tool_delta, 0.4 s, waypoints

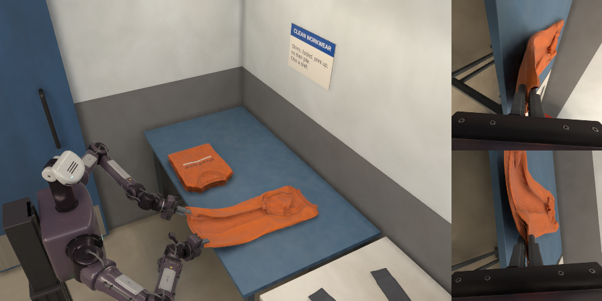R -106 1346 1176, 60 43 67, 42 -89 19, 5. L -198 1346 1357, 90 43 5, 41 -89 20, 5. Base. Camera 2237, -1 58 81, 100 1 0

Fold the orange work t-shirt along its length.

R512529468523500507495 L488529468522500492495
